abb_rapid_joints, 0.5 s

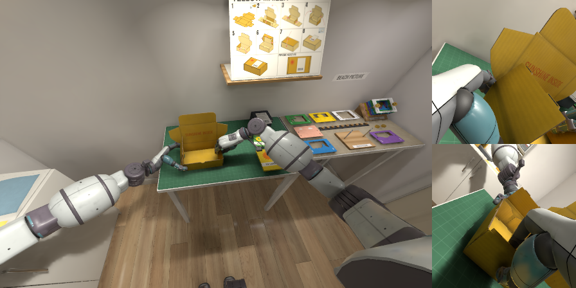R joints 45 38 -36 94 91 -63 -76, 662 -112 42, 23 29 -93, -9 96 27, 1, tips 20 44 152, 24 75 154, 9 57 79. L joints 52 53 -68 100 133 -3 -4, 655 89 47, 2 -92 -40, -100 -3 0, 119, tips 21 19 147, 29 -143 145, 6 -139 149. Torso joints 517. Base. Head -9 49. Camera 165 -11 687, 65 -10 -75, -15 -99 0
T_ROB_R: MoveAbsJ [45.4,37.9,-35.7,94.4,90.6,-63.2,-76.2], vmax, fine, tool0;
T_ROB_R: g_MoveTo 1.3;
T_ROB_R: Set_thumb [19.8,43.9,151.6];
T_ROB_R: Set_index [23.9,74.7,153.6];
T_ROB_R: Set_middle [8.9,56.5,78.5];
T_ROB_L: MoveAbsJ [51.9,53.2,-68.3,100.0,132.9,-2.6,-4.4], vmax, fine, tool0;
T_ROB_L: g_MoveTo 119.0;
T_ROB_L: Set_thumb [21.4,18.5,147.2];
T_ROB_L: Set_index [28.9,-142.7,144.9];
T_ROB_L: Set_middle [5.8,-138.7,149.2];
Set_torso [516.9];
Set_base [0.0,0.0,0.0];
Set_head [-8.6,48.8];

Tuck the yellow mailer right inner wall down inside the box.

T_ROB_R: MoveAbsJ [47.4,38.4,-38.7,96.3,83.3,-63.4,-69.6], vmax, fine, tool0;
T_ROB_R: g_MoveTo 0.0;
T_ROB_R: Set_thumb [22.2,49.4,149.7];
T_ROB_R: Set_index [25.0,67.1,151.4];
T_ROB_R: Set_middle [9.0,55.3,81.3];
T_ROB_L: MoveAbsJ [52.4,53.3,-68.7,100.0,132.9,-2.7,-4.2], vmax, fine, tool0;
T_ROB_L: Set_thumb [21.2,15.3,148.0];
T_ROB_L: Set_index [28.9,-137.9,147.0];
T_ROB_L: Set_middle [6.8,-134.7,150.3];
Set_torso [516.0];
